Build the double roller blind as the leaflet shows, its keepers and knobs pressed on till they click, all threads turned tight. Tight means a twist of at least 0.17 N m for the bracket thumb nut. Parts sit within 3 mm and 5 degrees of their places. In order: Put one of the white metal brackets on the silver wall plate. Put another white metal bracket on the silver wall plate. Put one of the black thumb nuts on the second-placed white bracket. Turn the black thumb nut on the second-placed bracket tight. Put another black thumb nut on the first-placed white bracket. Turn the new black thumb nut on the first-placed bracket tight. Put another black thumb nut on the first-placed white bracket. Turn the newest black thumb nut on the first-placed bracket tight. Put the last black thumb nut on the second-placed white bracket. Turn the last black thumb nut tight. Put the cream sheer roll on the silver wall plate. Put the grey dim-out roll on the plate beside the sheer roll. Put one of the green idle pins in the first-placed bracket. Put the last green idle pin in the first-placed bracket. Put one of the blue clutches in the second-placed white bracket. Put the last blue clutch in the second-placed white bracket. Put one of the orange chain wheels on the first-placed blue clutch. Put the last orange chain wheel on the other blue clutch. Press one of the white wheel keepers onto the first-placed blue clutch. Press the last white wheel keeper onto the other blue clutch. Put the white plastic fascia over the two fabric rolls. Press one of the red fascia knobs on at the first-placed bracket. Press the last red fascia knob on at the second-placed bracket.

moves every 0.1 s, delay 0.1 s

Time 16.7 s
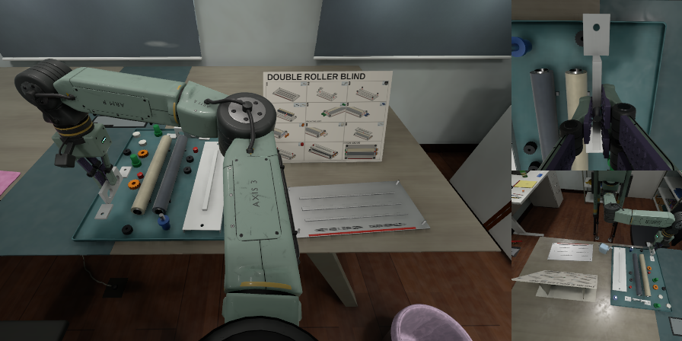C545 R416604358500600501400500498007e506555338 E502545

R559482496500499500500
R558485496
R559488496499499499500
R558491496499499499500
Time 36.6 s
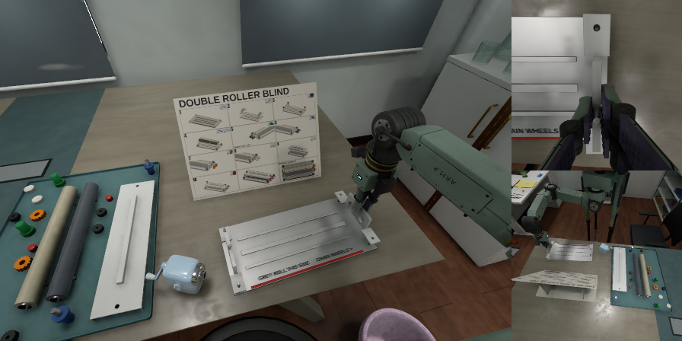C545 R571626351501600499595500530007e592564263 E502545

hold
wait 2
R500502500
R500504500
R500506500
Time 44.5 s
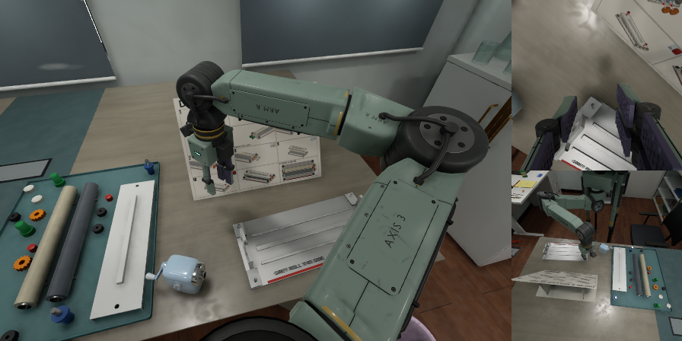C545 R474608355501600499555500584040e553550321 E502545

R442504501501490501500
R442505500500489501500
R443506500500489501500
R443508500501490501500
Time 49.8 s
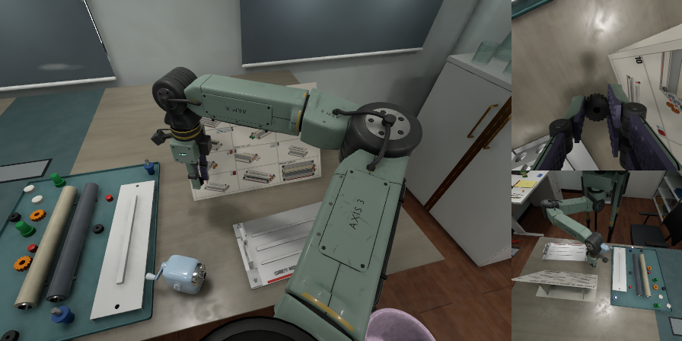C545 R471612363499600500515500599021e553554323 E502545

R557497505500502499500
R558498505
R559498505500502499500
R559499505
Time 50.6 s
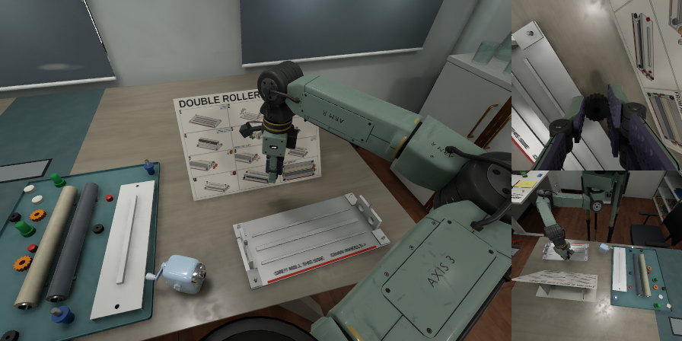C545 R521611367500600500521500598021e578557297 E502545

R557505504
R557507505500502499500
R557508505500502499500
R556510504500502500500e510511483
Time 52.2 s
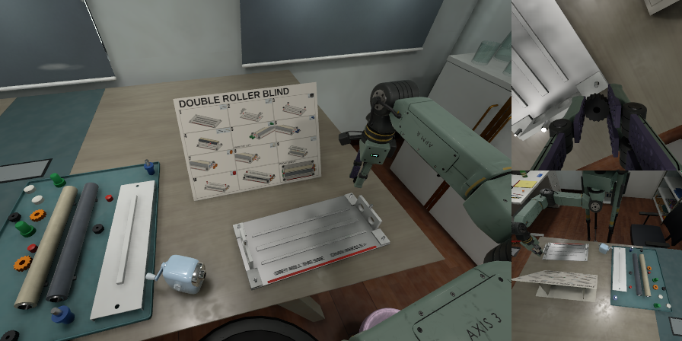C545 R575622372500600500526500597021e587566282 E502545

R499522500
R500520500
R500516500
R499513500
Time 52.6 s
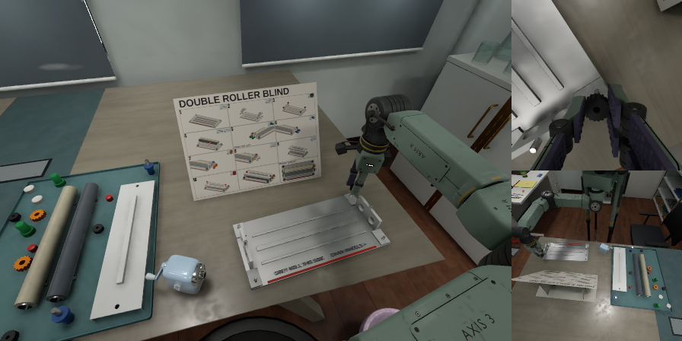C545 R575631372500600500526500597021e588570282 E502545

R500507500
hold
hold
hold
R500501500
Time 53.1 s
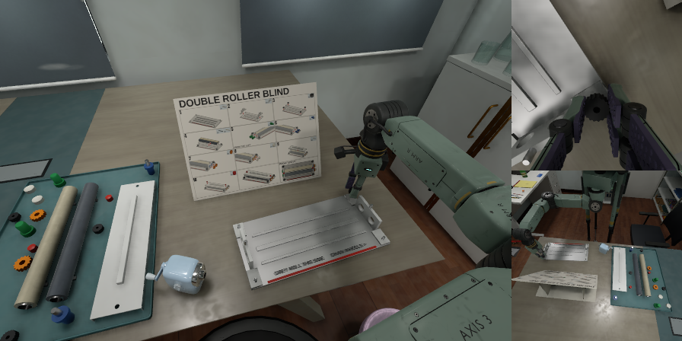C545 R575633372500600500526500597021e588571282 E502545

R500503500
R500505500
R500506500
R500507500499501500500
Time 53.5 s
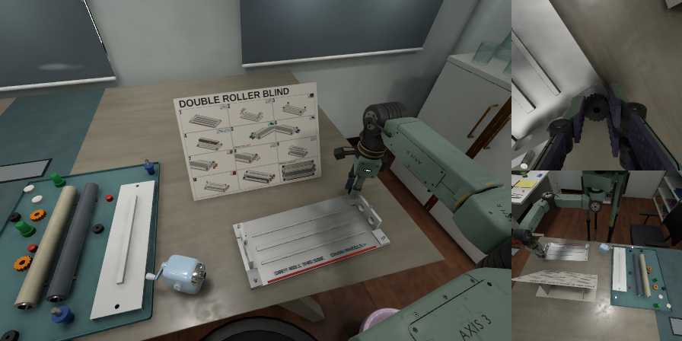C545 R575634372500600500526500597021e588572282 E502545

R500507500
R500505500500500500500
hold
hold
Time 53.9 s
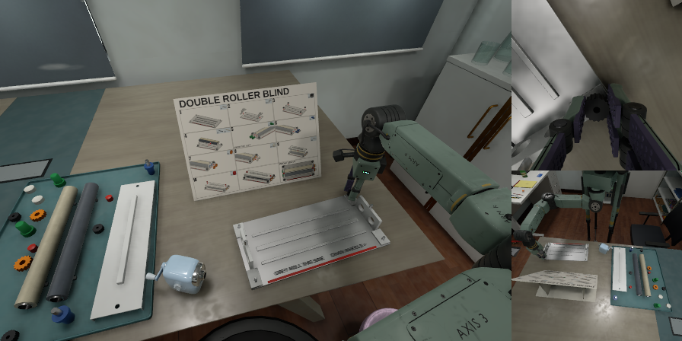C545 R575636372500600500527500596021e588572282 E502545

R500500500
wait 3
R500502500500525500500
R501503500500549500500
R501503500500559500500
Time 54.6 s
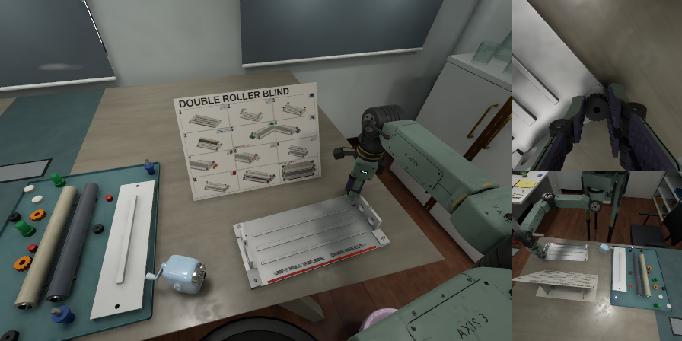C545 R575636372500600500557500582021e588572282 E502545

R501503500500562500500
R501503500500562500500
R500503500500553499510
R500503500500512499507
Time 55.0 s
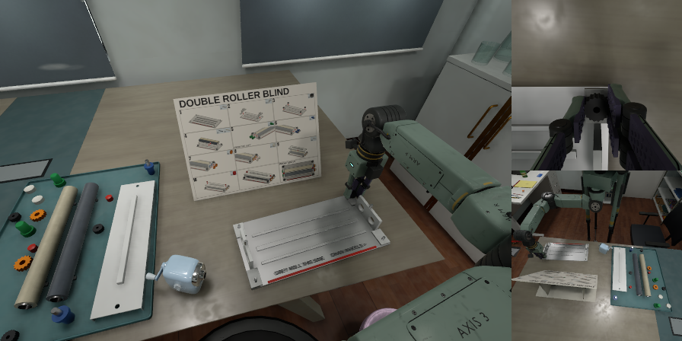C545 R575636372500600500599500512022e588571282 E502545

R500503500500467500500
R501500500500444501500e500505500
R501499500500440500500
R500499500500440500500
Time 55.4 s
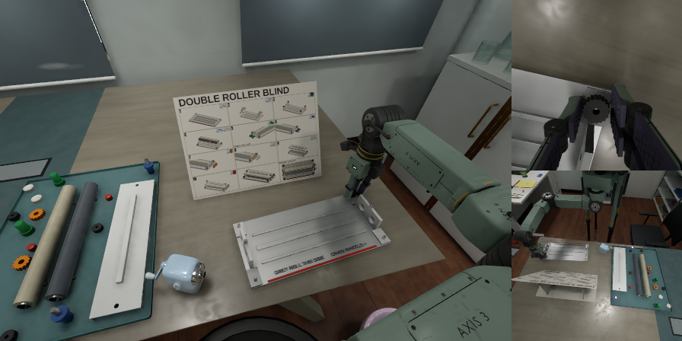C545 R575635372500600500572500569029e588571282 E502545

R500499500500448500487
R500500499500488500500
R500501500500532500500
R500500501500556500500
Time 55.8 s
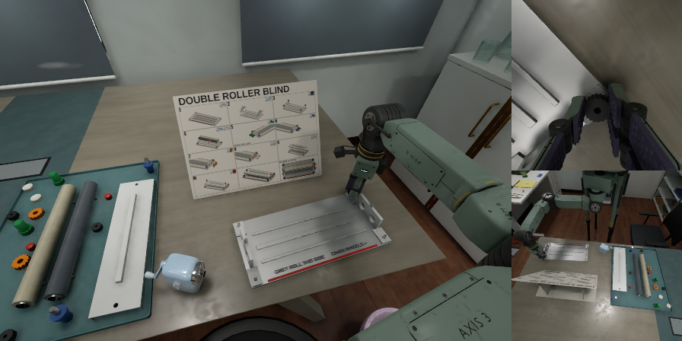C545 R575635371500600500557500582022e588570282 E502545

R500500501500562500500
R501500501500562500500e500500501
R501500501500554500510
R501500501500512499507
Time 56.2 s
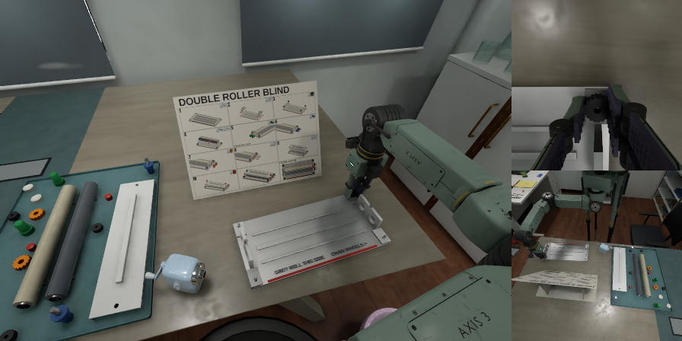C545 R575636372499600500599501512024e588571282 E502545

R500500500500467500500
R499500500500445500500
R500500500500439500500
R500500500500439500500
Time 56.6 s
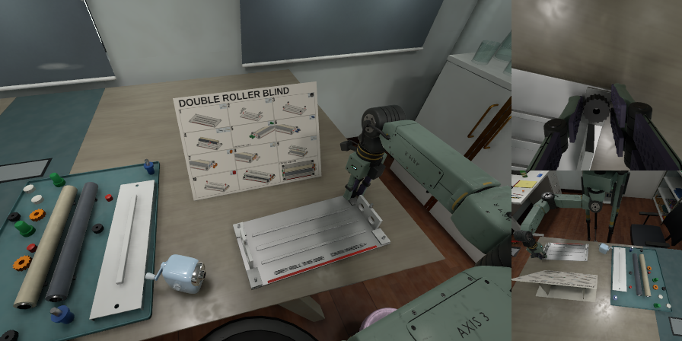C545 R575636372500600500572500569029e588571282 E502545

R500500500500449500487
R500500499500489500500
R500500500500533500500e500502500
R501500500500556500500
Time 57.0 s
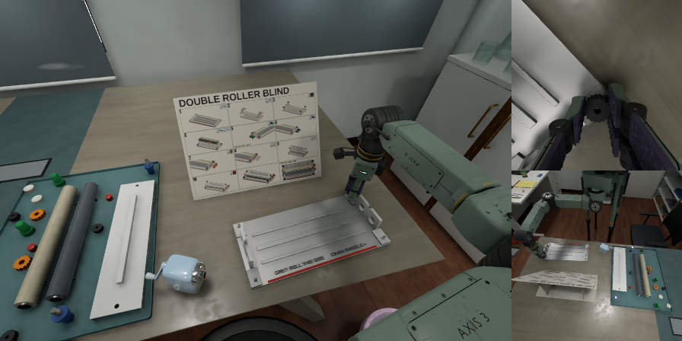C545 R575636371500600500557500582022e588572282 E502545

R501500500500561500500
R501500500500561500500
R501500500500554500510
R501500500500512500507
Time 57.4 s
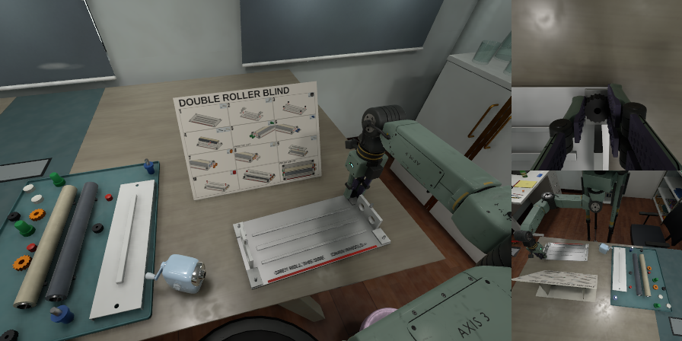C545 R575636372500600500599501511022e588571282 E502545

R501500500500467500500
R500500500500444500500
R499500500500440500500
R500500500500440500500
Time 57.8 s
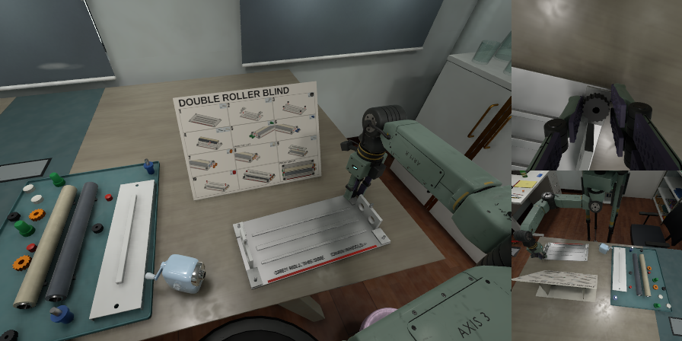C545 R575636371500600500572500569028e588571282 E502545

R500500500500448500487
R500500500500488500500e500503501
R500500500500532500500
R500500500500556500500
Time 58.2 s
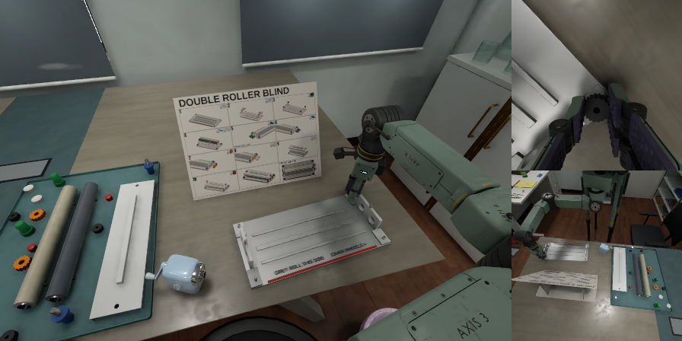C545 R575636372500600500557500582022e588572282 E502545

R500500500500562500500
R500500500500562500500
R500500500500553500510
R500500500500511500507
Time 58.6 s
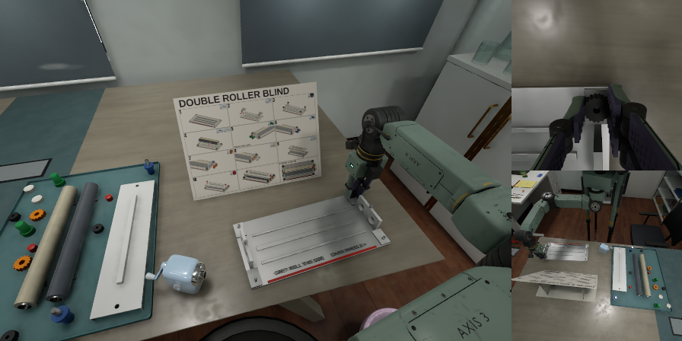C545 R575636371500600500599500511022e588571282 E502545

R500500500500467500500
R500500500500443500500e500505501
R500500500500439500500
R500501500500439500500
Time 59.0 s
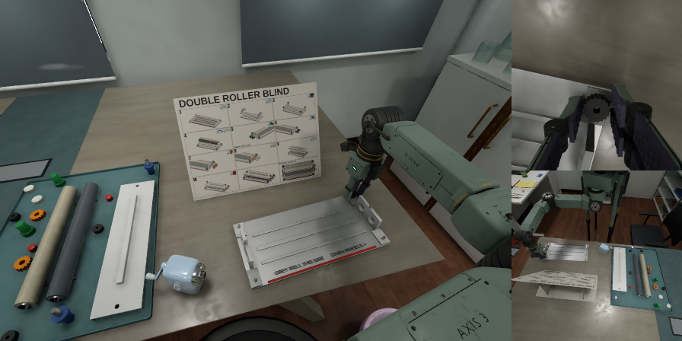C545 R575637372500600500572500569029e588573282 E502545

R500501500500448500487
R500500500500488500500
R500500500500533500500
R500500501500556500500
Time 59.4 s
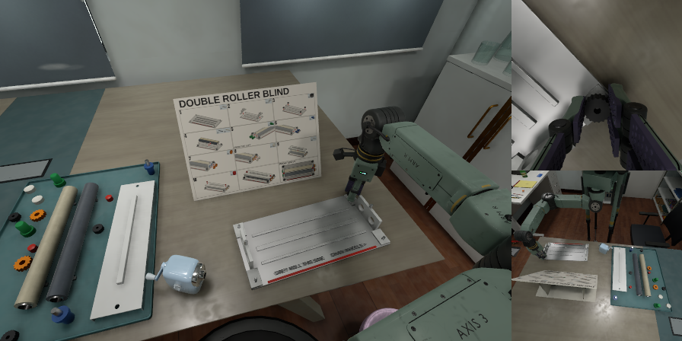C545 R575637371500600500557500582022e588572282 E502545

R500500501500561500500
R500500501500561499500
R500500501500553499510e500500499
R501500501501512500507
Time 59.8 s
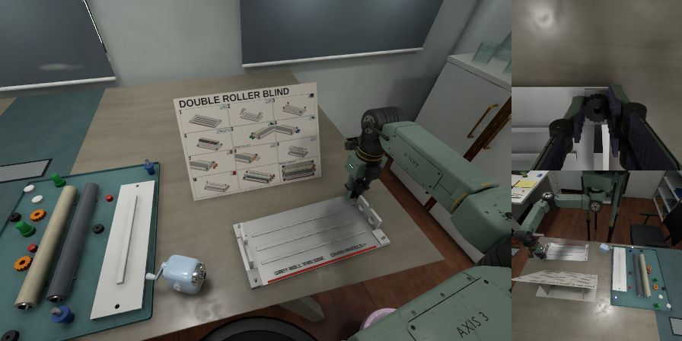C545 R575637372500600499599500511022e588572282 E502545

R501500500500467500500
R500500499500443500500
R500500500500439500500
R500500500500439500500
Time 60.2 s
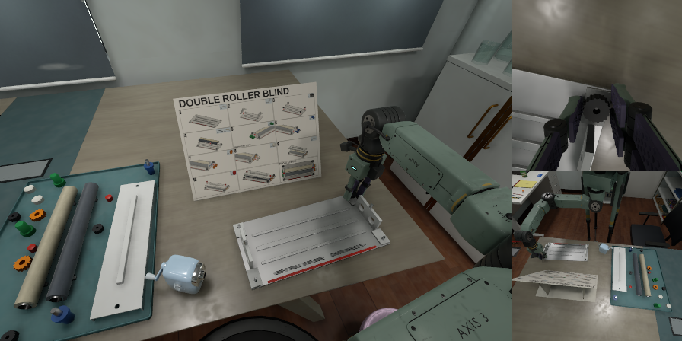C545 R575637372500600500573500569029e588572282 E502545

R500500500500447500487
R500500500500488500500
R500500500500533500500e500501500
R500500500500557500500
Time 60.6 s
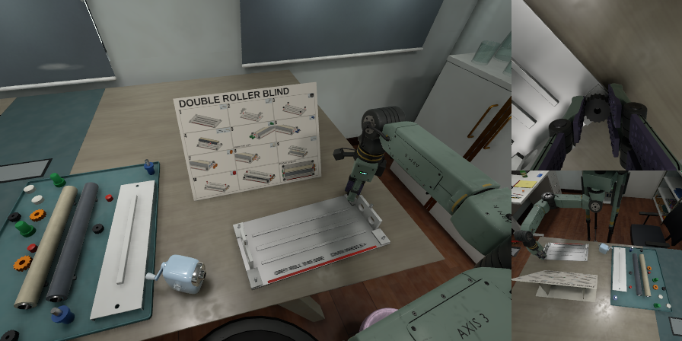C545 R575636371500600500557500582022e588572282 E502545

R500500500500561500500
R500500500500561500500
R501500501500552500510e500500500
R501500500500512500507
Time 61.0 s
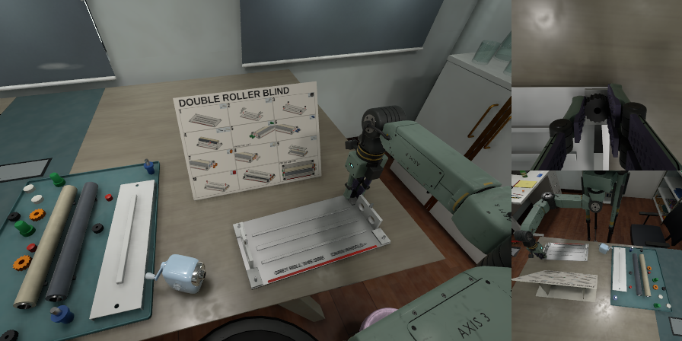C545 R575637371499600500599501511023e588572282 E502545

R501500500500467500500
R499500500500444500500
R499500500500439500500
R500500500500439500500
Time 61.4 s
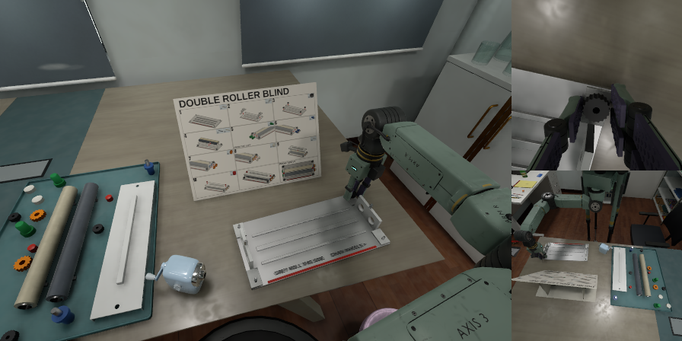C545 R575637372500600500572500569028e588572282 E502545

R500500500500444500500
R500500500500464500500
hold
R500500500500498500500
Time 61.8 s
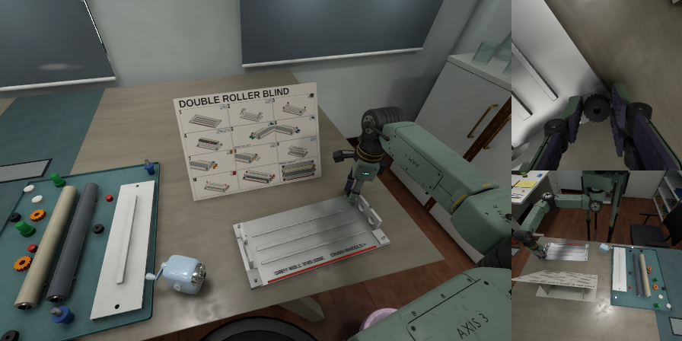C545 R575637372500600500527500596028e588572282 E502545

hold
R500500500500504500487
R500500500500525500500e500504501
R500500500500547500500
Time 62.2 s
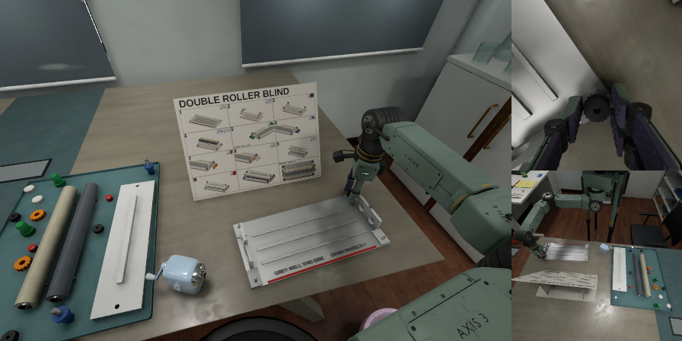C545 R575637372500600500540500591025e588573282 E502545

R500500500500558500500
R500500500500561500500
R500500500500561500500
R500500500500554499507
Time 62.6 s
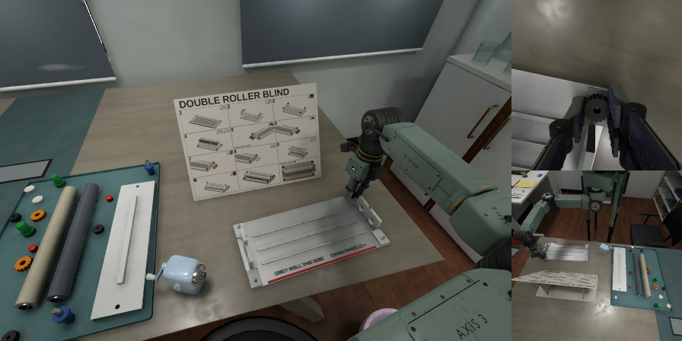C545 R575637372500600500596501528021e588573282 E502545

R501500500500511499500
R501500500500466500500
R500500500500444500500
R499500500500440500500
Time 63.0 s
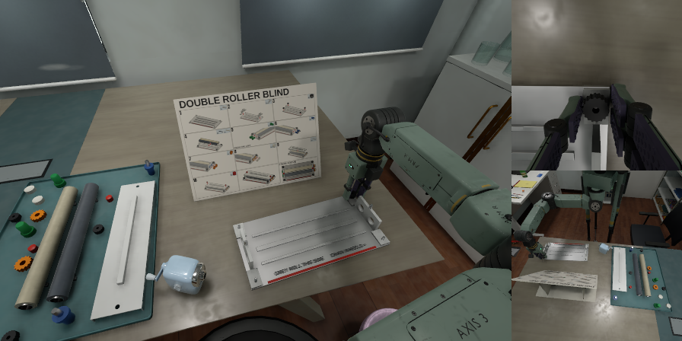C545 R575637372500600500586500552028e588572282 E502545

R500500500500440500500
R500500500500447500487
R500500500500488500500e500503500
R500500500500533500500
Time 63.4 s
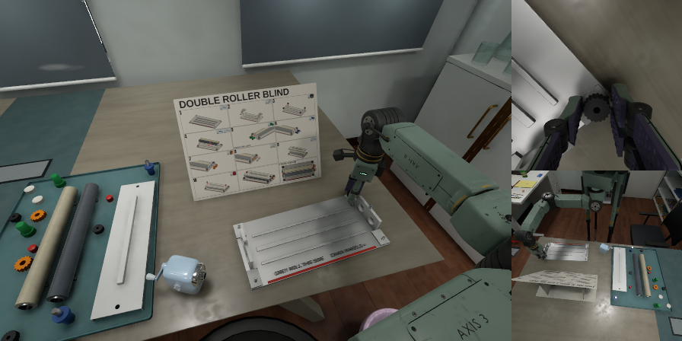C545 R575637372500600500542500591025e588572282 E502545

R500500500500556500500
R500500500500561500500
R500500500500560500500
R500500500500552500507
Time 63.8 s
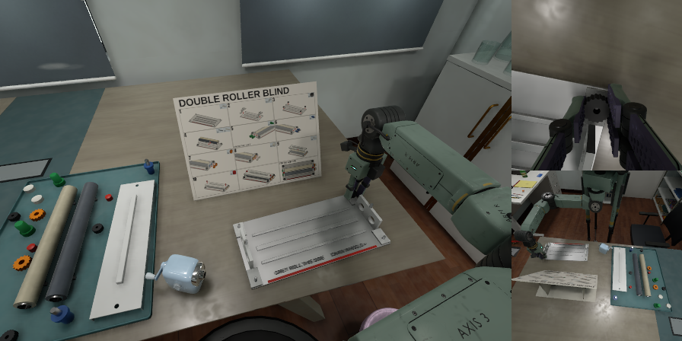C545 R575636372500600500596500529021e588571282 E502545

R500500500500512500500
R500500500500467500500
R500500500500444500500
R500500500500440500500e500504501
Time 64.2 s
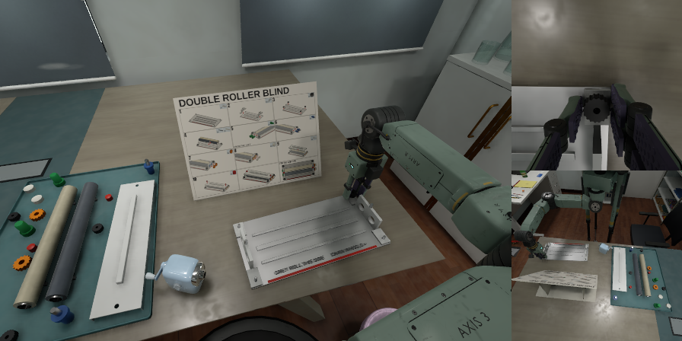C545 R575636372500600500586500550029e588571282 E502545

R500500500500439500500
R500500500500448500487
R500500500500489500500
R500500500500533500500
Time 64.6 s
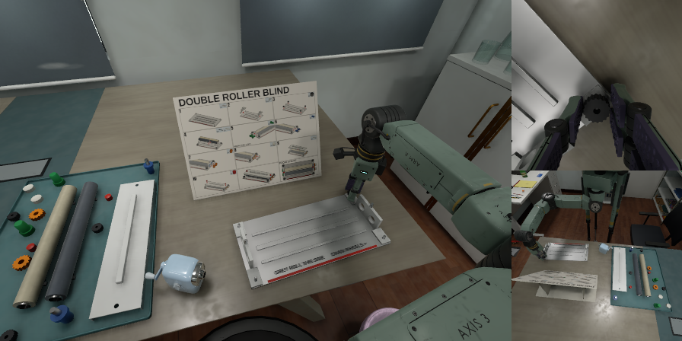C545 R575636372500600500541500591023e588572282 E502545

R500500500500556500500
R501500500500561500500
R501500500500561500500e500502501
R501500500500553500510
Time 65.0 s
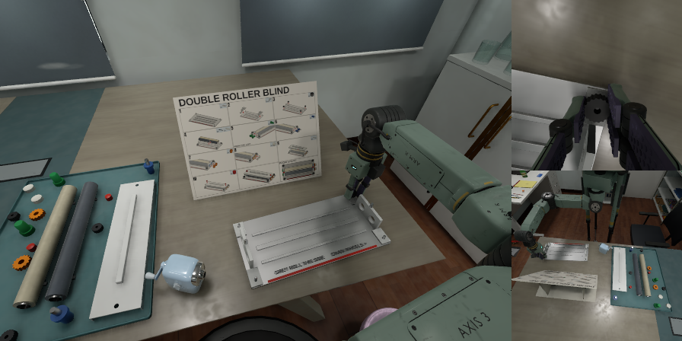C545 R575636372500600500596500529021e588572282 E502545

R501500500500511500507
R501500500500467500500
R499500500500445500500
R499500500500439500500
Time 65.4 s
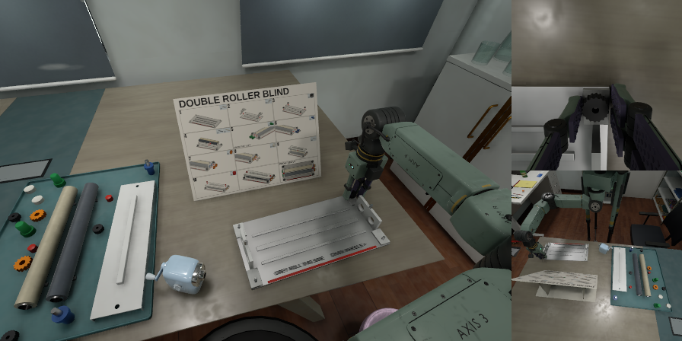C545 R575637372500600500586500551029e588572282 E502545

R500500500500439500500
R500500500500447500487
R500500500500490500500
R500500500500533500500
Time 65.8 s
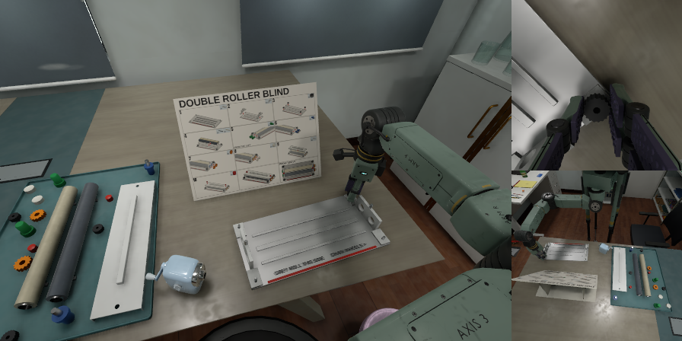C545 R575637372500600500541500591022e588572282 E502545

R500500500500557500500e500501500
R500500500500561500500
R500500500500561500500
R501500500500553500510
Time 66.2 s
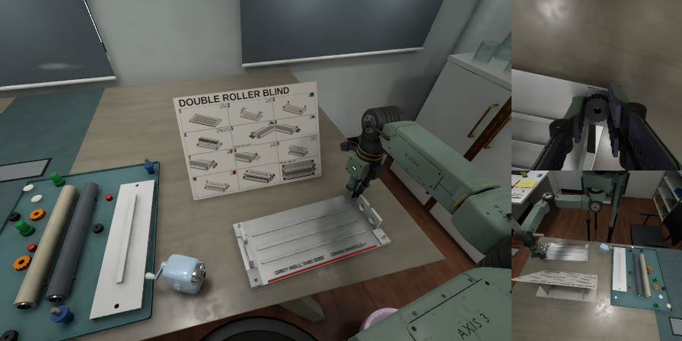C545 R575636371500600500595500530021e588572282 E502545

R501500500500513500507
R500500500500468500500
R500500500500444500500
R500500500500440500500
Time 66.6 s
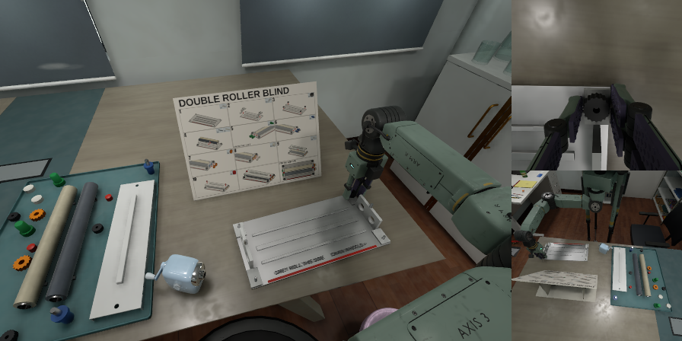C545 R575636371500600500586500551028e588571282 E502545

R500500500500439500500
R500500500500448500487
R500500500500488500500
R500500500500533500500e500503501
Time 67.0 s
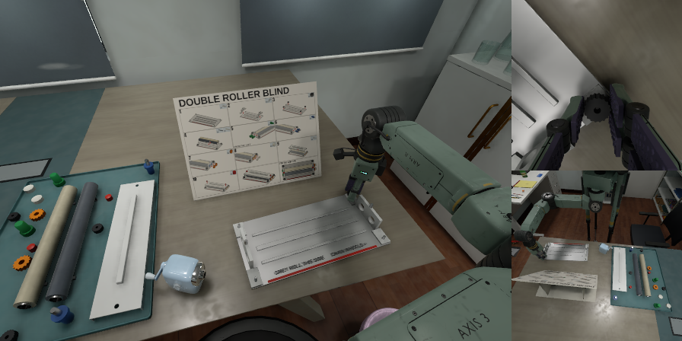C545 R575636372500600500542500591022e588572282 E502545

R500500500500556500500
R500500500500560500500
R500500500500561500500
R500500500500553500510
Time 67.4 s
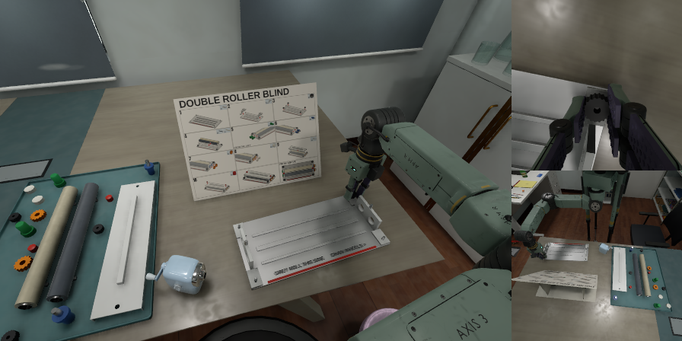C545 R575637371500600500596500529021e588573282 E502545

R500500500500511500507
R501500500500466500500
R500500500500444500500
R500500500500441500500
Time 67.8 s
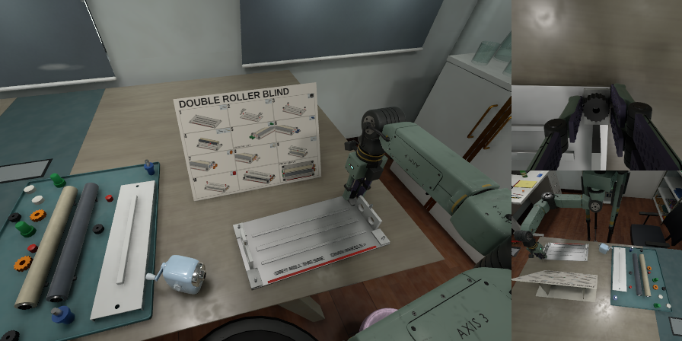C545 R575637371500600500586500551028e588572282 E502545

R500500500500439500500
R500501500500447500487
R500501500500489500500e500505501
R500500500500533500500
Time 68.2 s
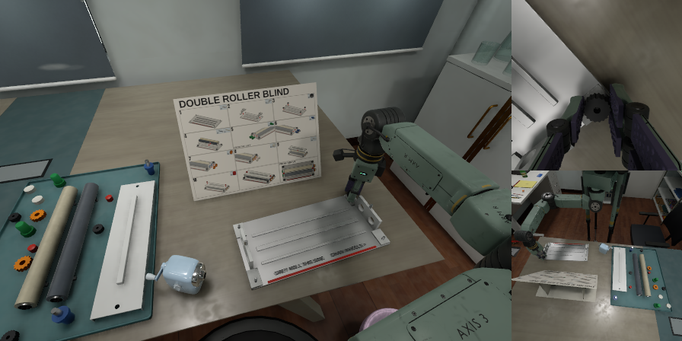C545 R575637372500600500542500591023e588573282 E502545

R500500500500556500500
R500500500500558500500
R500500500500545500500
R500500500500530500490
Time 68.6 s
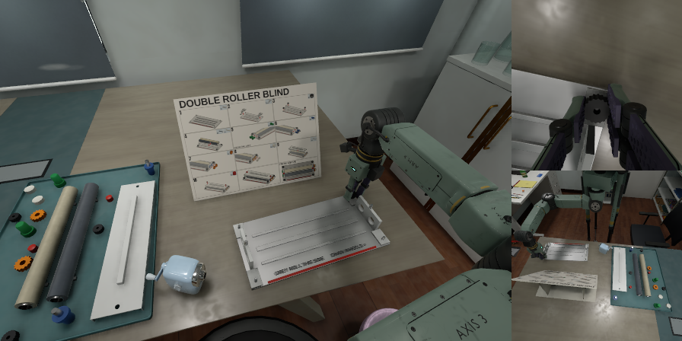C545 R575637372500600500593500538021e588573282 E502545

R500500500500521500500
R500500500500520500500
R501500500500520500500
R501500500500514500510
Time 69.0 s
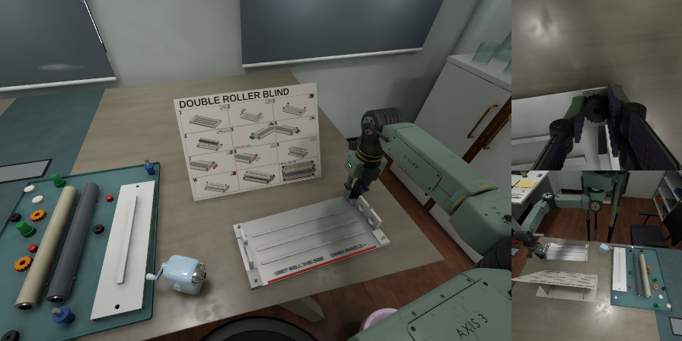C545 R575637372500600500600500508021e588573282 E502545

R500500500500487500507
R500500500500458500500
R500500500500443500500
R500500500500439500500
